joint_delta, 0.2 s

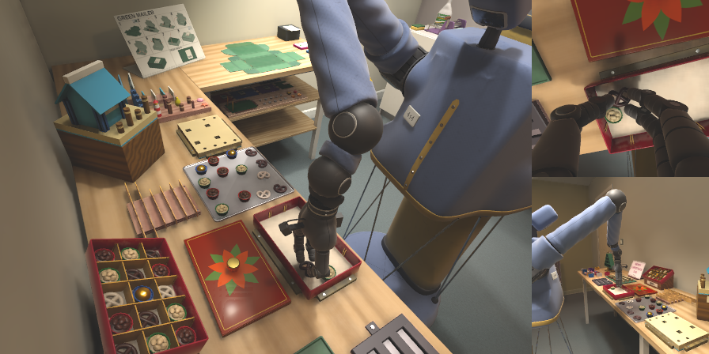R joints 128 -6 -119 105 -48 29 -63, 598 239 57, 0 1 -100, -9 -100 -1, 17, tips 0 -21 177, 15 20 179, -15 18 179. Torso joints 499. Base. Camera 855 599 674, -26 -71 -65, -95 31 5

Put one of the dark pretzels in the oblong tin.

R487496494502503484501485t500507498i500495498m500497499 B500500500
